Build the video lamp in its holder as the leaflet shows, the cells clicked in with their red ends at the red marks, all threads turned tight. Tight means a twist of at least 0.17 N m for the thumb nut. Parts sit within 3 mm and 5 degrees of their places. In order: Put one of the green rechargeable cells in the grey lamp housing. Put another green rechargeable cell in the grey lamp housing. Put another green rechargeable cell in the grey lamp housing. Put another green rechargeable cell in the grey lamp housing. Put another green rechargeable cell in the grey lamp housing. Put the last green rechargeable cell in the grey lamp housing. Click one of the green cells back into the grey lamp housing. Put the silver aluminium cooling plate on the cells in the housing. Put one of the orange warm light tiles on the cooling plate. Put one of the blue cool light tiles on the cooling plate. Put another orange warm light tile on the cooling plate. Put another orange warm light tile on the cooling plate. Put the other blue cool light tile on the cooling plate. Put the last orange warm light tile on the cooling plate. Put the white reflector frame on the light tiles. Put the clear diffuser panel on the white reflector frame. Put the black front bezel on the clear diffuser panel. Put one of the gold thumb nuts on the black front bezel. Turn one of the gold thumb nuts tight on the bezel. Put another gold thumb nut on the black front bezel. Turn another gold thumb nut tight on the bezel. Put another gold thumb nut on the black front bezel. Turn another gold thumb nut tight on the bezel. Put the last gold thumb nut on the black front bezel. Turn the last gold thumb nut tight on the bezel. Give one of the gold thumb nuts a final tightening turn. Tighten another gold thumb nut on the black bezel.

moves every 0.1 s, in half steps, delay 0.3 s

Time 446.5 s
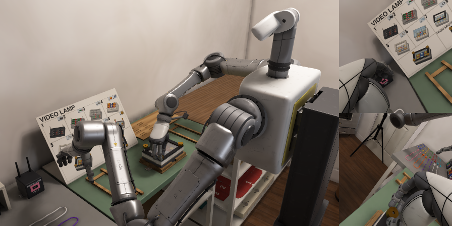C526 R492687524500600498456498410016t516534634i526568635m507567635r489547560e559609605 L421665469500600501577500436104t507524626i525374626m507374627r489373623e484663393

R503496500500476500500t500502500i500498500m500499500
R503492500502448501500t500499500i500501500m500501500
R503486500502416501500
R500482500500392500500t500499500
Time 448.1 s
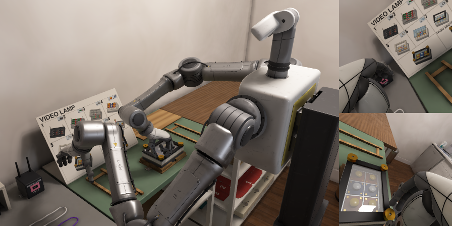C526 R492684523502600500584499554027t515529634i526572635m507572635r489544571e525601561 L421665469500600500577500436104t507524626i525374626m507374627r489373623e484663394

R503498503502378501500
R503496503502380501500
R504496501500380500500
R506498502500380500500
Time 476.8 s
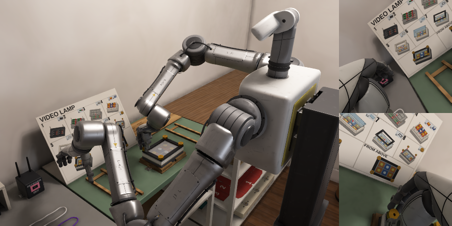C526 R473686539499600501468499595015t516533634i526562635m506566635r489546560e528586567 L421665469500600500577500436104t507524626i525374626m507374627r489373623e483663394

R506502500500622500500t497516495
R506502500500622500500t497516495
R506502500500624500500t497515495
R506502500500622500500t497515495m500491496
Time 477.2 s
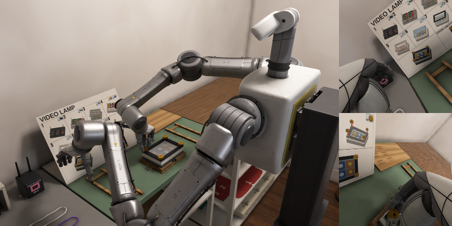C526 R473686540501600501554498584015t516533634i526562635m506566635r489546560e524600558 L421665469500600500577500436104t507524626i525374626m507374627r489373623e483663394

R507504501500622500500t497515495
R507504501500622500500t496515495e514538514
R506504500499622502500t496515496m500492497
R506502500499624502500t497516495
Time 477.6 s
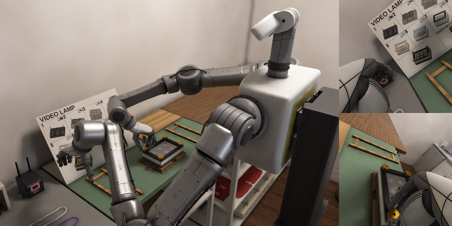C526 R474686540502600500599498510015t516533634i526563635m507566635r489546560e524612554 L421665469500600500577500436104t507524626i525374626m507374627r489373623e484663394

R506502500499624502500t496516496
R506504500499624502500t496516495
R504504501499624502500t496516495
R503502500497624503500t496516495
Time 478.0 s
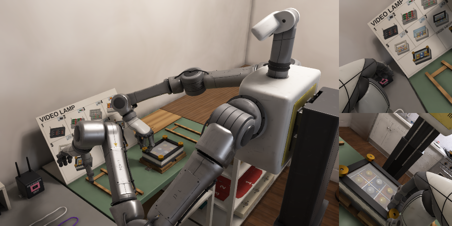C526 R474686539501600500570499429015t516532634i526562635m507566635r489546560e532617571 L421665470500600501577500436104t507524626i525374626m507374627r489373623e484663394

R503502500497618503500t496516495
R504502501496598502500t496516495i498494498
R504502501496572502500t496516495
R503502500497540500500t496515496
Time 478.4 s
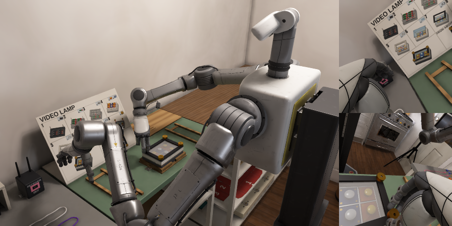C526 R474686539500600500490500401015t516533634i526562635m507566635r489546560e551620594 L422665469500600501577500436104t507524626i525374626m507374627r489373623e484663393

R503502503499516502500t496516496
R503502503t496516495
Rt496516495
R503502503500496500500t497512496i499495498m499494497
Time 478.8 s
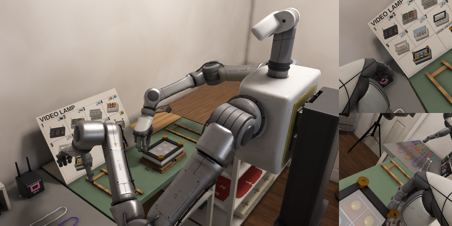C526 R474686539499600498457498410015t516533634i525562635m507566635r489546560e557618601 L421665469500600501577500436104t507524626i525374626m507374627r489373623e484663393

R503500503500474500500t499504499i500498499m500498499
R502496501500448500500t500499500i499500500m501500500
R502488501500416500500i499500500m501500500
R501482498500392500500t500499500i499500500m500501500
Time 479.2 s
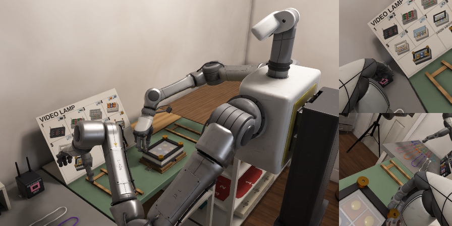C526 R474686539499600498464498407016t516533634i526563635m507567635r489546560e556619600 L421665469500600500577500436104t507524626i525374626m507374627r489373623e484663393

R500484497502380501500t500499500i500500499
R500490497503378500500t500498500i500502500m500503500
R503494497503378500500t499496500i501507500m500504500r500499503
R504494495503378500500t500498500i501508500r500499506
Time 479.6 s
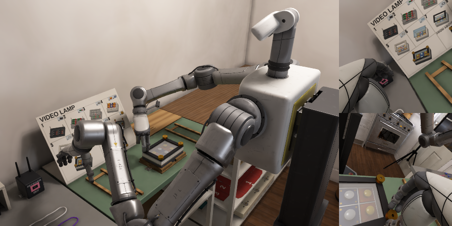C526 R474684539500600498534498406019t515531634i525565636m508568635r489546560e541619585 L421665470500600500577500436104t507524626i525374626m507374627r489373623e484663393

R505494497503378500500i500505500m499502500r500499507
R504494498504378498500i500502500r500499506e457460401
R504496498504376498500r500499505
R506496500503376500500r500499504
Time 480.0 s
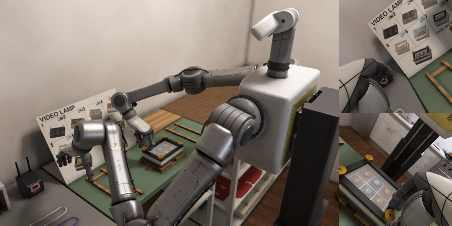C526 R474684538501600498595499468028t515528634i526572635m507572635r489545566e527613561 L421665469500600500577500436104t507524626i525374626m507374627r489373623e484663393

R506498500503378500500
R505496504502378501500
R504496501502378501500
R506496500502380501500
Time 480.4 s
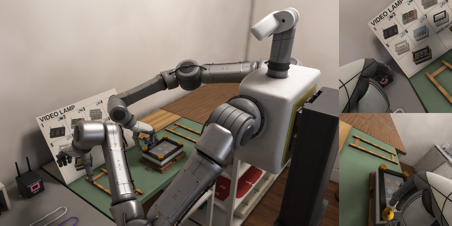C526 R474684538502600500584498554028t515528634i526573636m507572635r489544571e523601554 L421665469500600500577500436104t507524626i525374626m507374627r489373623e484663394

R506496500502380501500e512436529
R504496501500380500500
R504496501500380500500
R506498502500380500500
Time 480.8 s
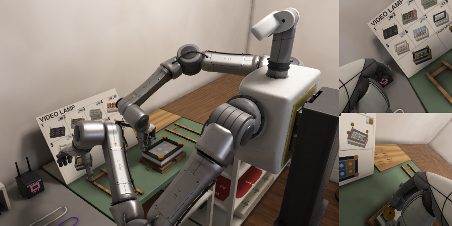C526 R474684538500600502510498600028t515528634i526573636m507572635r489544571e525585559 L421665469500600501577500436104t507524626i525374626m507374627r489373623e484663394

R506498502500380500500
R504498501500380500500
R502502504500380500500
R500506506497386500500e540476552
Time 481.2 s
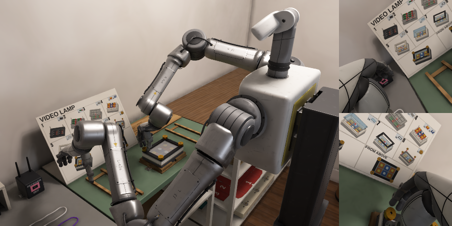C526 R475684538499600502428498570028t515528634i526573636m507572635r489544571e531573570 L421665469500600501577500436104t507524626i525374626m507374627r489373623e484663394

R499506507497406500500
R499502507497432500500
R499500504497464500500
hold
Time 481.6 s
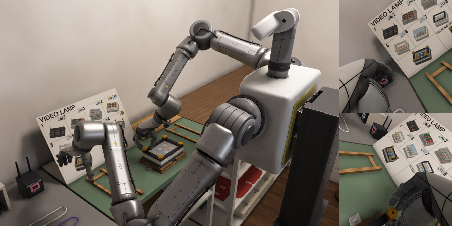C526 R475685539499600501400499495028t515528634i526573636m507572635r489544571e538567579 L421665470500600500577500436104t507524626i525374626m507374627r489373623e484663394

R502500501499500502500
hold
hold
hold
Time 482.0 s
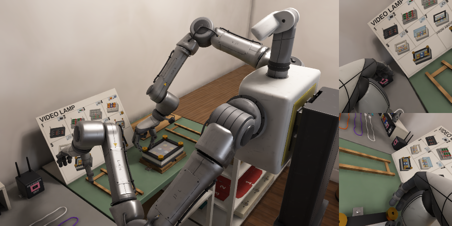C526 R474685539498600500402498478028t515528634i526573636m507572635r489544571e539566579 L421665469500600501577500436104t507524626i525374626m507374627r489373623e484663393

R503498500
Rt500503500i500496500m500497500
R503500500t501504500i500495500m500495500
R500504500i500494500
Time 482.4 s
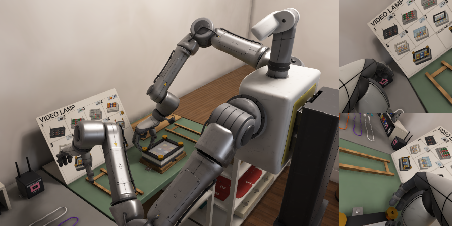C526 R474685539498600500402498479028t515528634i526573636m507572635r489544571e539566580 L421665469500600500577500436104t507524626i525374626m507374627r489373623e484663393

Rt501503500i500499500m500496500
R503502500500514500500t500503500
R503500500500536500500t500501500i499497499m500499500e498520506
R504500498500568500500t500505499i499494499m500498499r500500498e490532499
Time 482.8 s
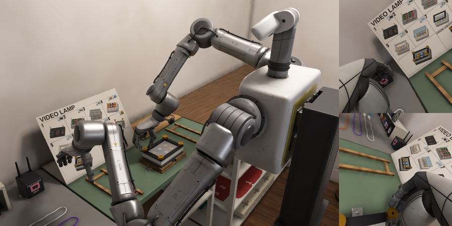C526 R474686539498600500402498479019t516532634i526568636m507567635r489544571e539567579 L421665469500600500577500436104t507524626i525374626m507374627r489373623e484663393

R503500497500598500500t501510497i499493498m500496498r500500497
R503500497500616500500t501512496i499493498r500500497e461542457
R503498497502622501500t501513496i499493498m500495498r500500497
R501498496503622500500t501513496r500500497
